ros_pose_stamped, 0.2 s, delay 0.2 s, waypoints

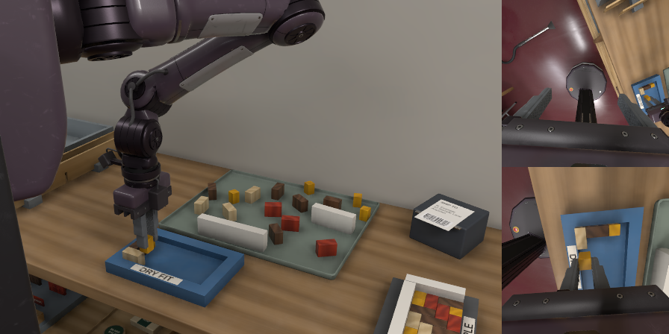R 217 -308 941, 0 0 -100, 52 -86 0, 19. L 373 42 1257, 0 0 -100, 0 -100 0, 110. Base. Camera -606 -36 1470, 78 -48 -41, -52 -86 1
right_pose: {position: {x: 0.2169, y: -0.3076, z: 0.9408}, orientation: {x: 0.963, y: 0.269, z: 0.000, w: 0.000}}
right_gripper: {position: 0.0193}
left_pose: {position: {x: 0.3732, y: 0.0415, z: 1.2567}, orientation: {x: -1.000, y: 0.000, z: 0.001, w: 0.002}}
left_gripper: {position: 0.1100}
base: {forward: 0.0000, left: 0.0000, turn_left: 0.000}

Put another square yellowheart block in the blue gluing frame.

right_pose: {position: {x: 0.2166, y: -0.3057, z: 0.9079}, orientation: {x: 0.963, y: 0.269, z: 0.000, w: 0.000}}
right_gripper: {position: 0.0145}
left_pose: {position: {x: 0.3731, y: 0.0417, z: 1.2568}, orientation: {x: -1.000, y: 0.000, z: 0.001, w: 0.001}}
base: {forward: 0.0001, left: -0.0001, turn_left: 0.001}
